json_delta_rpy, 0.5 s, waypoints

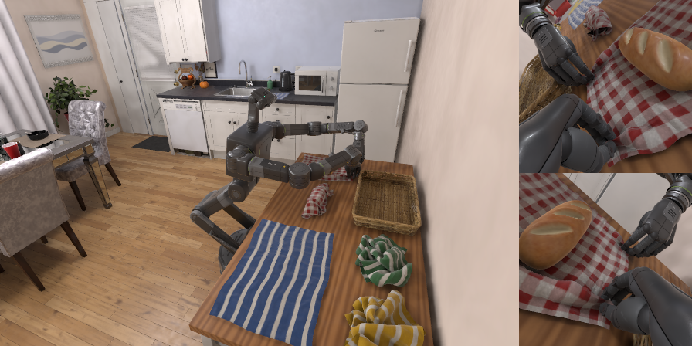R 576 81 875, 2 1 -100, 1 100 1, 0, tips 16 58 120, 21 71 126, 4 66 125, -12 63 122, -28 65 109. L 583 272 875, 3 -3 -100, 1 100 -3, 0, tips 15 -40 123, 21 -52 126, 5 -50 125, -12 -47 121, -28 -49 109. Base. Camera 674 -1342 1674, -36 80 -48, 92 38 -6

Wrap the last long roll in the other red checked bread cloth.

{"right": {"position": {"x": 1.0, "y": -1.4, "z": -6.4}, "rotation": {"roll": -1.0, "pitch": 0.0, "yaw": -0.1}, "thumb": {"thumb_x": 0.2, "thumb_y": 5.1, "thumb_z": -2.6}, "index": {"index_x": -0.2, "index_y": -12.9, "index_z": -3.0}, "middle": {"middle_x": 0.1, "middle_y": -2.8, "middle_z": -0.9}, "ring": {"ring_x": 0.0, "ring_y": -0.8, "ring_z": 0.0}, "little": {"little_x": -0.5, "little_y": -0.4, "little_z": 0.0}}, "left": {"position": {"x": -0.6, "y": -0.3, "z": -6.6}, "rotation": {"roll": 0.6, "pitch": 0.2, "yaw": 0.0}, "thumb": {"thumb_x": 1.0, "thumb_y": -12.0, "thumb_z": -4.1}, "index": {"index_x": -1.6, "index_y": 12.7, "index_z": -5.0}, "middle": {"middle_x": -0.3, "middle_y": 5.6, "middle_z": -2.1}, "ring": {"ring_x": 0.0, "ring_y": -0.1, "ring_z": 0.0}, "little": {"little_x": -0.1, "little_y": 0.0, "little_z": 0.2}}, "base": {"forward": 0.0, "left": -0.1, "turn_left": 0.0}}
